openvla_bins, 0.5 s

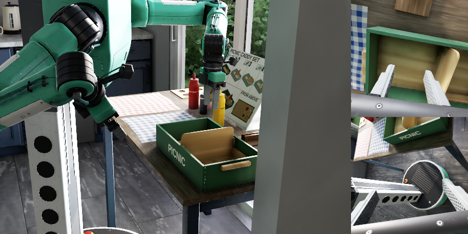R -158 -2 1018, 17 38 91, 55 73 -41, 110. L 125 -46 1507, -2 94 33, 39 31 -86, 51. Base. Camera 630, 1 -94 -33

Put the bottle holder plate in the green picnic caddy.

128 128 128 128 128 128 255 135 77 211 128 128 128 117 128 128 128
